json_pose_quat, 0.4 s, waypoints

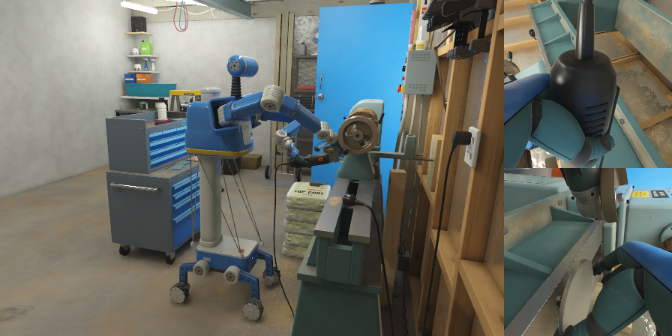R 715 -66 979, 71 0 -71, -1 100 0, 64, tips 15 -6 124, 15 101 125, 6 45 63. L 480 42 911, 79 27 -56, -29 96 5, 38, tips 25 -25 123, 19 -76 126, 9 -80 125. Base. Camera 837 -1998 1373, -31 92 -24, 95 32 1
{"right": {"position": [0.715, -0.066, 0.979], "rotation": [0.382, -0.003, 0.924, 0.001], "gripper": 0.064, "thumb": [0.015, -0.006, 0.124], "index": [0.015, 0.101, 0.125], "middle": [0.006, 0.045, 0.063]}, "left": {"position": [0.480, 0.042, 0.911], "rotation": [0.461, -0.117, 0.875, 0.091], "gripper": 0.038, "thumb": [0.025, -0.025, 0.123], "index": [0.019, -0.076, 0.126], "middle": [0.009, -0.080, 0.125]}, "base": [0.000, 0.000, 0.000]}

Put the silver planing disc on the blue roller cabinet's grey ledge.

{"right": {"position": [0.673, -0.086, 0.990], "rotation": [0.383, -0.003, 0.924, 0.001], "gripper": 0.049, "thumb": [0.016, 0.025, 0.125], "index": [0.016, 0.072, 0.128]}, "left": {"position": [0.478, 0.041, 0.917], "rotation": [0.477, -0.117, 0.866, 0.093], "gripper": 0.023, "thumb": [0.021, -0.063, 0.106], "index": [0.020, -0.064, 0.125], "middle": [0.004, -0.061, 0.120]}}
